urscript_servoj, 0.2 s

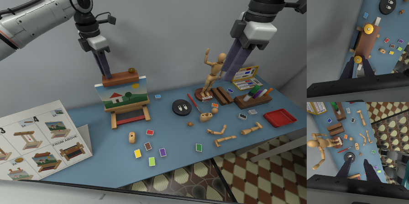R joints 102 37 -84 81 98 -104 142, 521 -223 349, 0 0 -100, -99 12 0, 47. L joints 91 37 -79 72 87 -101 -6, 562 262 280, 0 0 -100, -66 -75 0, 30. Torso joints 391. Base. Camera 146 7 615, 63 6 -78, 9 -100 0
servoj([1.7806, 0.6508, -1.4730, 1.4095, 1.7035, -1.8227, 2.4785]) # right
rq_move(161) # right
servoj([1.5837, 0.6519, -1.3823, 1.2639, 1.5184, -1.7590, -0.1125]) # left
rq_move(195) # left
set_torso([0.391])
set_base([0.000, 0.000, 0.0000])

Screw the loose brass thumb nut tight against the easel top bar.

servoj([1.5764, 0.6517, -1.3696, 1.2647, 1.5113, -1.7642, -0.5577]) # left
rq_move(253) # left
set_base([0.000, 0.000, 0.0002])
